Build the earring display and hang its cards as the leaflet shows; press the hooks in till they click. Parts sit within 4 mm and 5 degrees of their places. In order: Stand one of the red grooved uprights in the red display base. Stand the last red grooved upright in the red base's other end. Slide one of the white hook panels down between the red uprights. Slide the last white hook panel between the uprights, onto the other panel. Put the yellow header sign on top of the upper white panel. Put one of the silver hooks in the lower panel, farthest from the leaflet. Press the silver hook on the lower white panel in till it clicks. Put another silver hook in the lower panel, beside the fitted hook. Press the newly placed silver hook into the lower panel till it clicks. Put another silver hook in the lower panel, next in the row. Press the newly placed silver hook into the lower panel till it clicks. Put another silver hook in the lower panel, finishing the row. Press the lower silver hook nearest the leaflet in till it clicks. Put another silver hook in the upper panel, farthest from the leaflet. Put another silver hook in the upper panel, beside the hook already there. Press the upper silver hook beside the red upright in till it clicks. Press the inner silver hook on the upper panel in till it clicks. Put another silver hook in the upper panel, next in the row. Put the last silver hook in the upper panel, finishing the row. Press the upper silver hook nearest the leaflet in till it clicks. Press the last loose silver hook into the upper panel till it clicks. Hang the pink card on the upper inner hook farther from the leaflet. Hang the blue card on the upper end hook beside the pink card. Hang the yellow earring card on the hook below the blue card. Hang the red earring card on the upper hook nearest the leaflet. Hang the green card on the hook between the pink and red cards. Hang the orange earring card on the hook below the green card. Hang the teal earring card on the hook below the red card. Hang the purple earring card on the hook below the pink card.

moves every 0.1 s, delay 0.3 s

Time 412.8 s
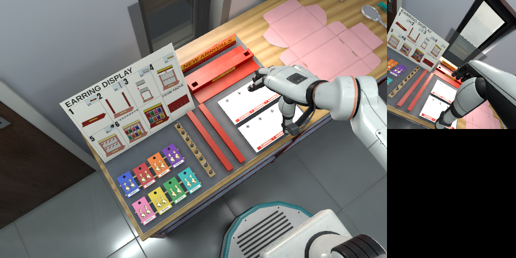C569 R556687341500600500448500585136t521485675i530648677m506649678r482650673l460647646e620621221

hold
R501500500
Ri501500500m501500500r500485502l500497502
Ri503500500m502500500r501441491l502469509
Rm503500500r502416458l509424494
Ri503501500r503428424l511413455
Rr501466433l506444432
R500499500r501493464l502483451
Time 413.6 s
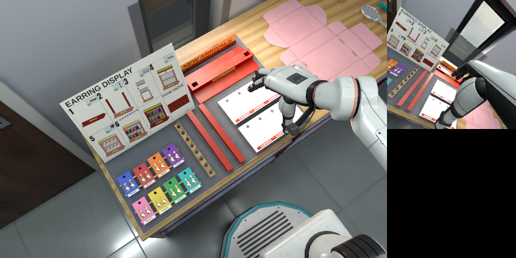C569 R557687341500600500448500585136t521485675i532648677m508649678r483590662l463611655e620621221

Rr501500491l501500480
Ri500499500r501501497l501501493
R500502500499501500500t500506502i500494501m500494500l501501494
R498506501497504500500t500511502i500489501m500488500
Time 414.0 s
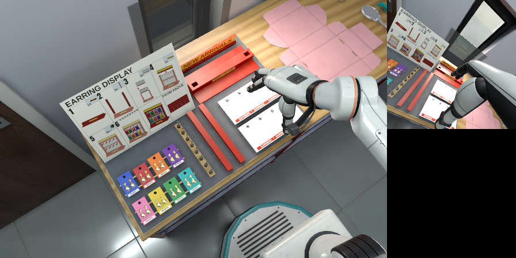C569 R556687341500600500448500585136t521484675i534648677m509649678r485556596l469554590e620621221

R495514503493508500500t500511501i500492499m500488500l500501499
R491521504489513500500t500511500i500496498m500488500
R489527505488516500500t500509499i500495498m500488500
R488530506488519499500t500511500i500490500m500488500
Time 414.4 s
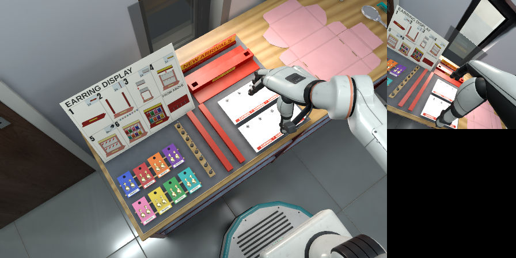C569 R555690342500600495453504588121t522494677i534635679m509639678r486557594l470555585e619620225

R487532505488521498500t500512500i500488500m500488500
R487532505490522497500t500512500i500487500m500488500
R487532504492522496500t500511500i500488500m500488500
R487532503494522495500t500510500i500488500m500488500
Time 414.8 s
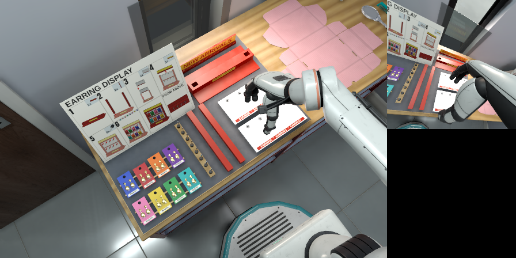C569 R550703343497597476480523595096t522507677i533625678m509624678r486557594l469555585e613619238

R487532503496522494500t500510500i500488500m500488500
R487533503498523493500t500510500i500488500m500488500
R486532502500523493500t500509500i500495500m500495500
R486532501503523493500t500509500i500495500m500496500
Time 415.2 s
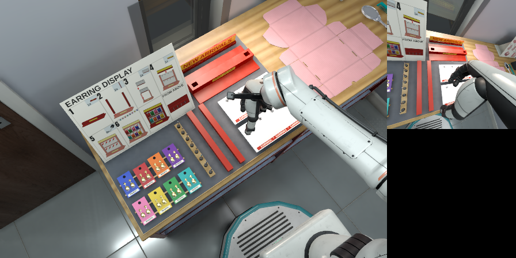C569 R544717344494594468515533593068t522520677i533610678m509609678r486557594l469555585e604621250

R487532501505523493500t500504499i500497499m500496499l501500499
R487532500507522493500t501521495i499486497m500487496r500500497l501500497
R487532500509521493500t500502500i500498500m500499500r500499500l501500500
R488531500511520493500t501513498i500495500m500495499r500500499l500500499
